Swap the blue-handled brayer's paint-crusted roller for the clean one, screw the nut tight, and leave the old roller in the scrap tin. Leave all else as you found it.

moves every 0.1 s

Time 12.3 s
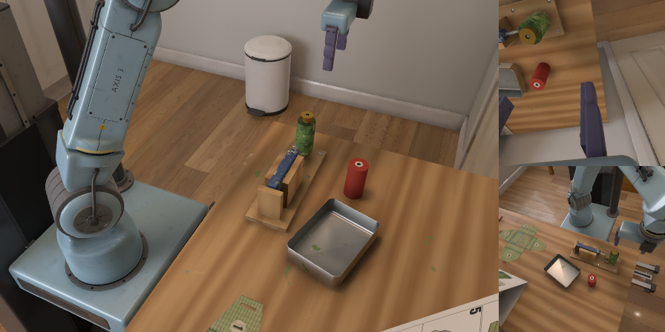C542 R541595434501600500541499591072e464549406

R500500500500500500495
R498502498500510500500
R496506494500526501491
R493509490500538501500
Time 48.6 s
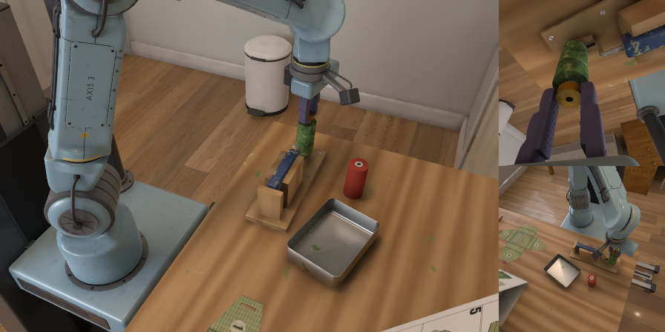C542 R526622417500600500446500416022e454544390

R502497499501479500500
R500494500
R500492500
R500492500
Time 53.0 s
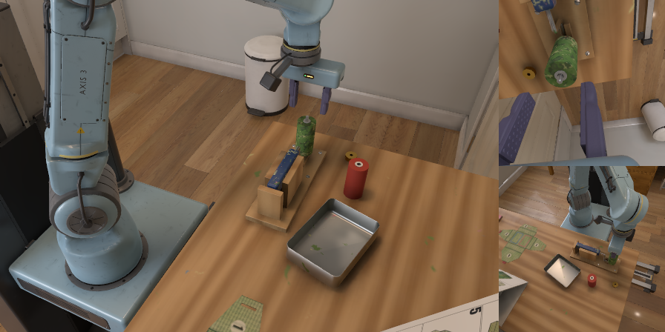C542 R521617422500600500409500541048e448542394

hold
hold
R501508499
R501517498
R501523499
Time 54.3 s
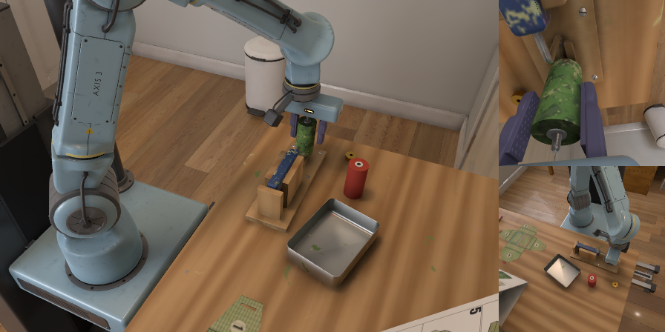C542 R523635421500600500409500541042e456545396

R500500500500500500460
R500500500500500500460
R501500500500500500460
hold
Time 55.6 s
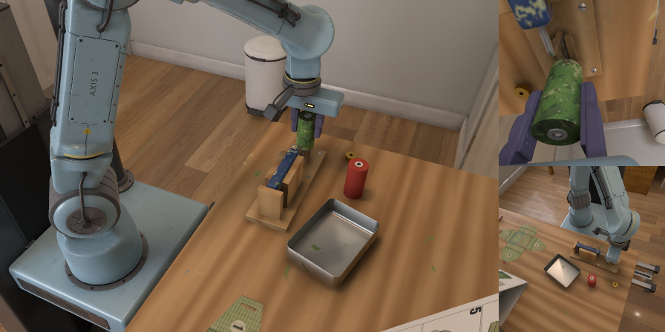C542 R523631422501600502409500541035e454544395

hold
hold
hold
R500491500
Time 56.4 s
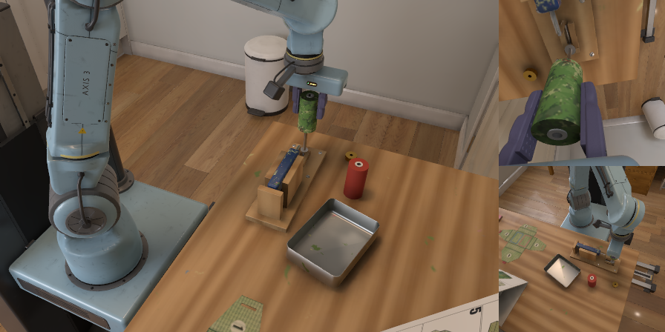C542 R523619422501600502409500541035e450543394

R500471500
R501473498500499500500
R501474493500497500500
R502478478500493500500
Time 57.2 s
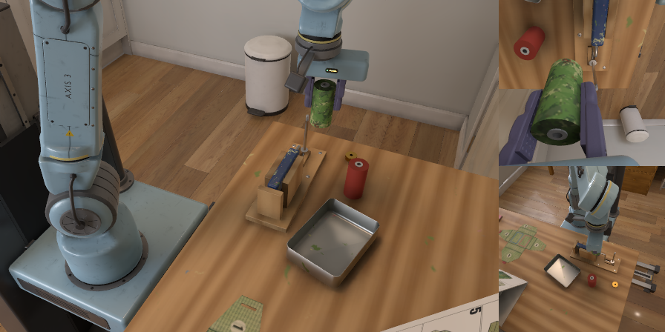C542 R526603399501600502402500519035e445541388

R505504450500486500500
R505509451500486500500
R506513451500486500500
R506520454500487500500e513503495
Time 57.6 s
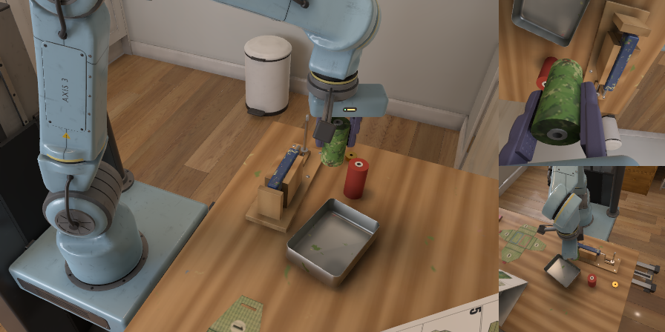C542 R528608377500600502400500498035e447542385

R505527457500487500500
R504534465500487500500
R502537473500489500500
R501533485500492500500
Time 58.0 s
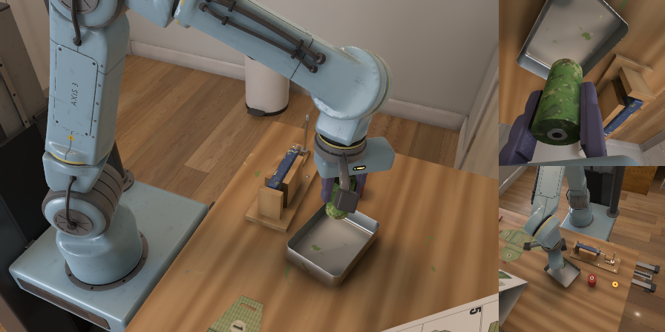C542 R529623363499600502402499480035e455544382

R500524494500494499500
R500512499
hold
hold
hold
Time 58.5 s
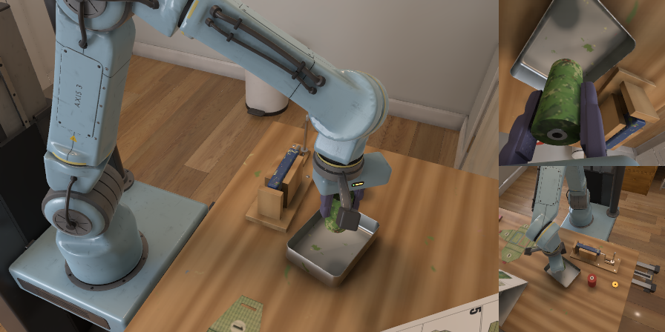C542 R530627363500600502403500477035e457545381

R500509500
R500519500
R500526500
R500526500
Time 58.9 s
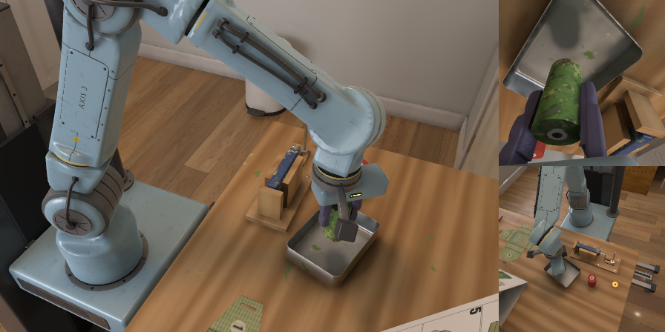C542 R530634363500600502403500477035e460546381

R500520500
R500513500
hold
R500502500
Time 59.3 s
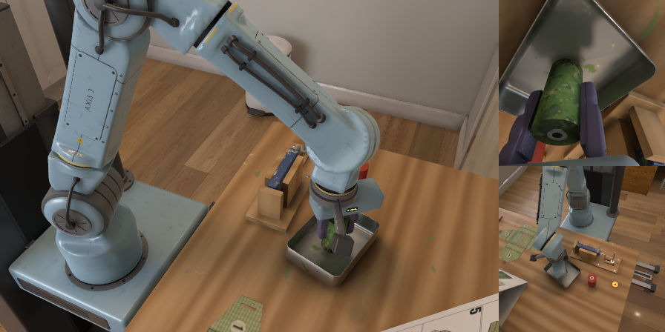C542 R530641363500600502403500477035e463547380

hold
hold
R500501500499500500513
R500499500498500500500
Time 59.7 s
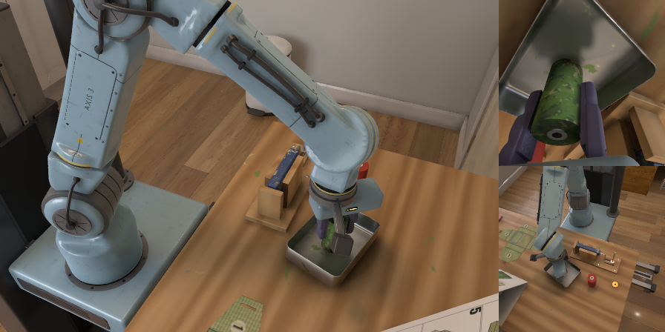C542 R530641363500600501403501477038e463547380

R498492499
R497482499
R498469500500502500500
R501460504500505500500
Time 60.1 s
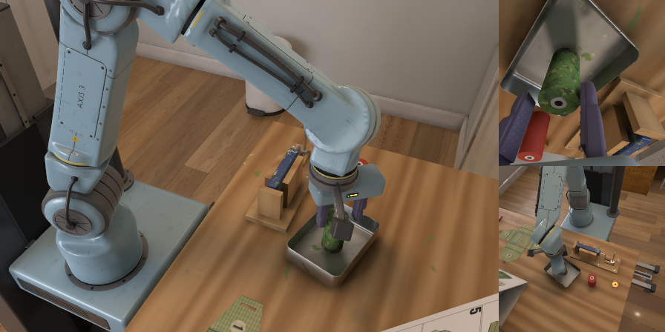C542 R529631363500600500402500479048e458545381

R506462516500511500500
R511472529500517501500
R516486541499522501500
R518497548499525500500
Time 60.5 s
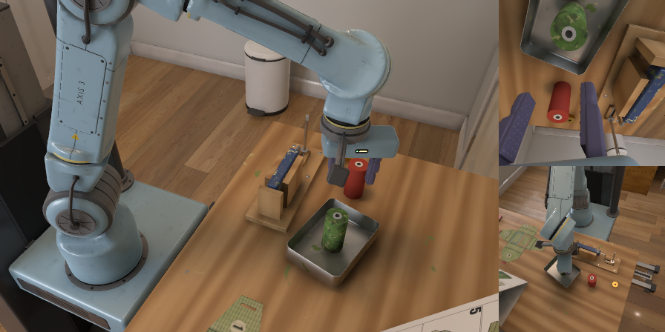C542 R534621377500600500400500506048e456544384

R520505551500525500500e516506520
R519509548500524500500
R515510538500519500500
R509508526500514500500
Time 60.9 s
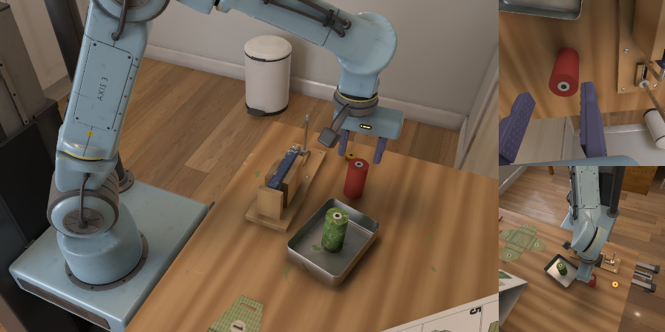C542 R541624395500600500407500537048e463547392

R505504514
R502501505500502500500
hold
hold
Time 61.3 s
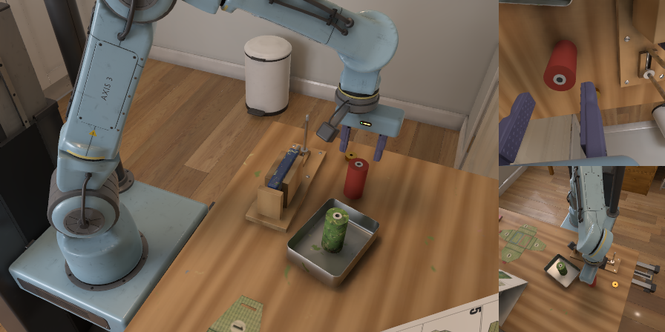C542 R542625398500600500409500541048e465548394

R501508500
R502516500
R502522500
R502524500
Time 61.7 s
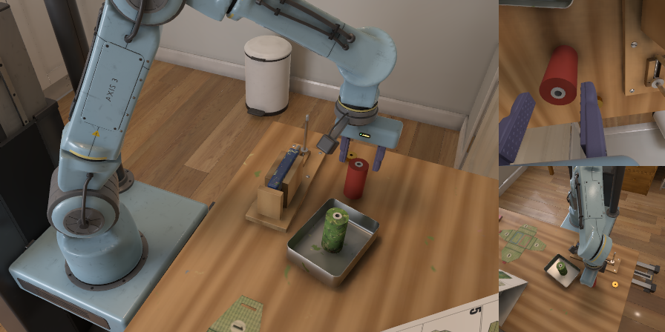C542 R543632398500600500409500541048e467549394

R502525499
R502524499500500500496
R502518499
R502511499
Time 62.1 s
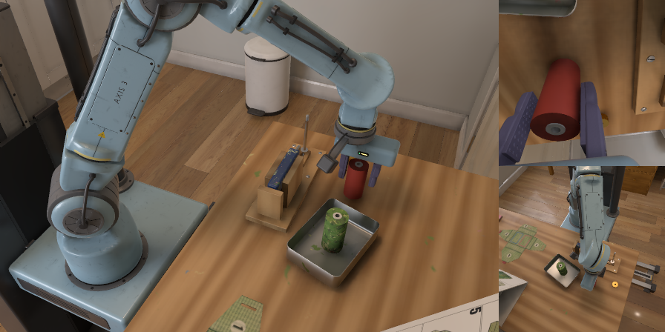C542 R544641397500600500409500541044e472551395

R502504499
R501501500
hold
R500500500500500500460
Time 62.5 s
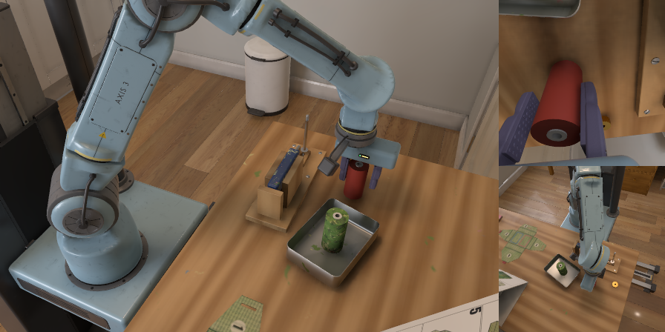C542 R544642397500600500409500541044e473552395

R500500500500500500460
R500500500500500500460
R500500500500500500464
hold
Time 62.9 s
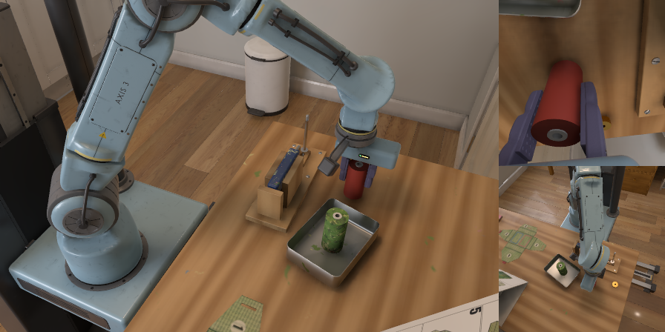C542 R544642397500600500409500541035e473552395

hold
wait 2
R499491501
R498481502
R493470508
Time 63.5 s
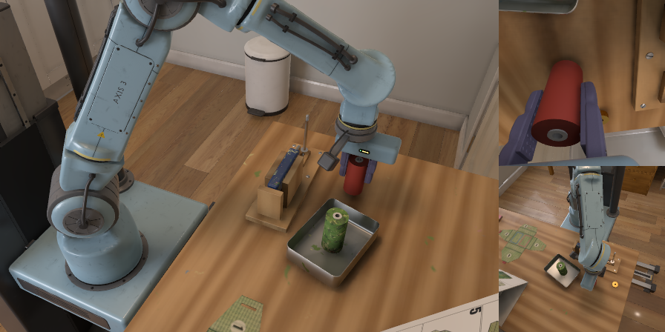C542 R544638398500600500409500541035e471551395

R487464515
R481461521
R479462524
R478463526
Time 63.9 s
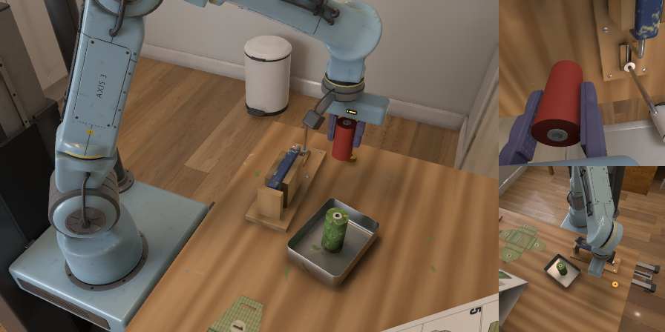C542 R536622406500600500409500541035e459546395

R477465526
R476466527500500500500
R477468526
R482476521
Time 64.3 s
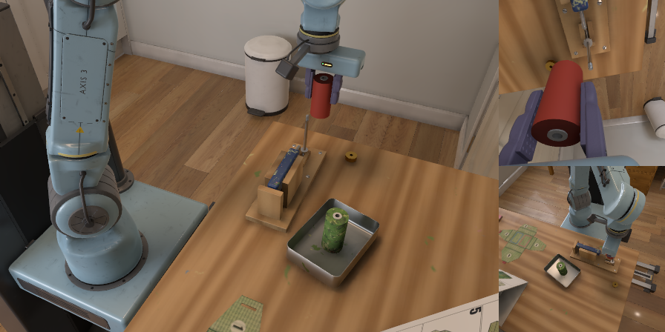C542 R526607417500600500409500541035e449542394

R487484514
R494492507
R498497502
hold
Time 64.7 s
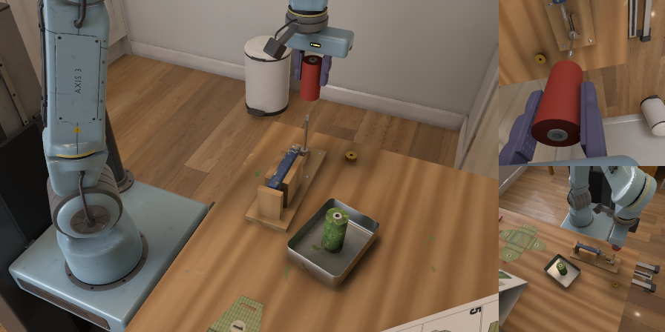C542 R523602421500600500409500541035e446542394

R500500500
R500502500
R500508500
R500514500
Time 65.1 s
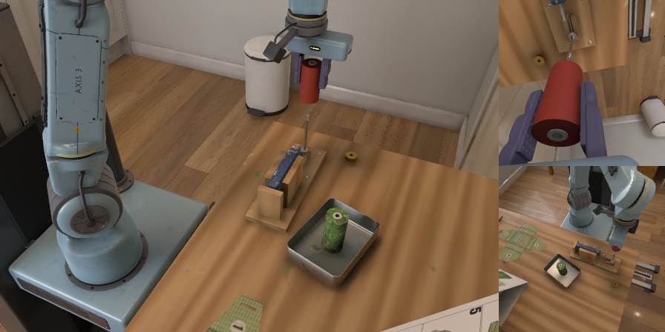C542 R523605421500600500409500541035e446542394

R501519501
R500520501
R500516500
R500511499
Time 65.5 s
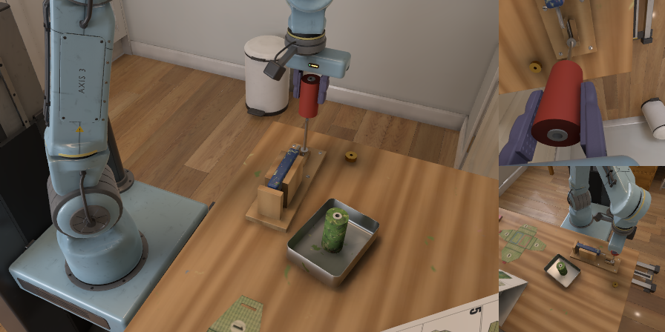C542 R523612421500600500409500541035e448542395

R500509500
R500507500
R500504500
hold
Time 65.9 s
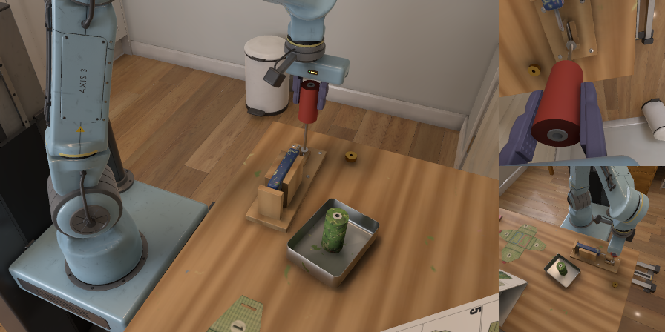C542 R523615421500600500409500541035e449542395

hold
hold
R500509500
R500519500
R500526500
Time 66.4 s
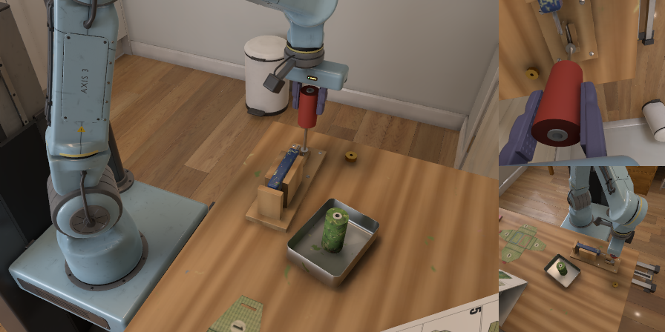C542 R523619421500600500409500541035e450543396

R499529500
R500529500
R500527500e508503508
R500520500
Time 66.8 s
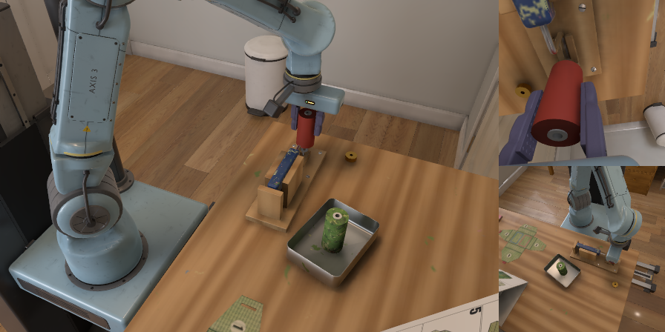C542 R523632421500600500409500541035e454544398

R499513500
R500506499
hold
hold
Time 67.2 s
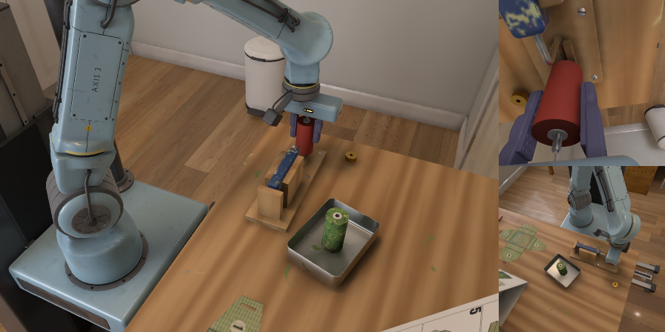C542 R523635421500600500409500541035e455545399

R500501500500500500513
hold
hold
hold
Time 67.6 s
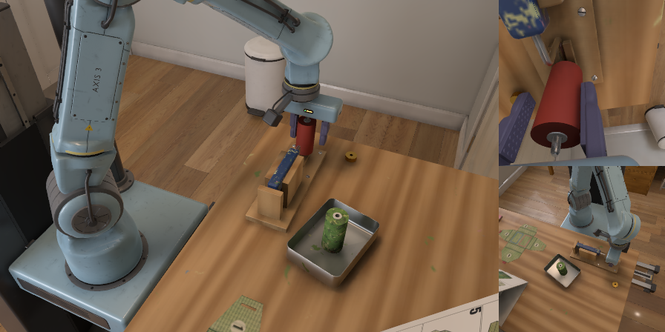C542 R523635421500600499409500541048e455545399

R500496500
R498488501
R497477501
R498466501
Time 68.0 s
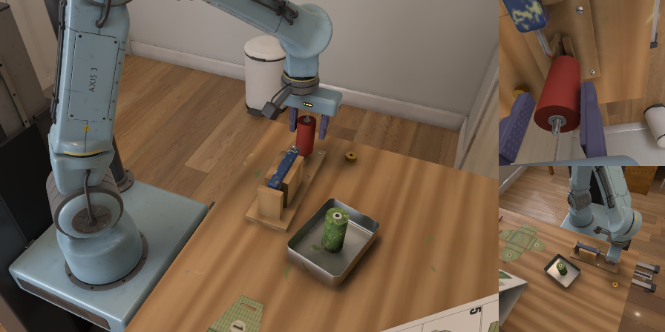C542 R522630422500600500409500541048e452544398

R504463500500497500500
R511469499500491500500
R524480497501484500495
R538492494501477501500
